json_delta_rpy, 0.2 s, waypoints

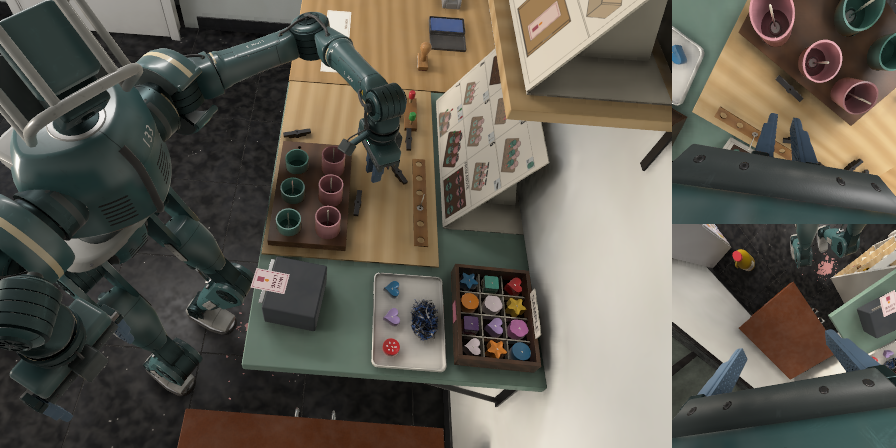R 356 -323 317, 0 0 -100, 0 100 0, 110. L 483 318 136, -1 -1 -100, -76 65 0, 19. Base. Camera 719 -362 1031, -23 49 -84, 88 48 4

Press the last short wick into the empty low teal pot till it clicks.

{"right": {"position": {"x": 0.1, "y": 0.2, "z": 0.1}}, "left": {"position": {"x": 45.3, "y": 20.9, "z": -7.0}, "rotation": {"roll": 0.4, "pitch": -0.3, "yaw": 0.0}}, "base": {"forward": -0.1, "left": 0.2, "turn_left": 0.0}}
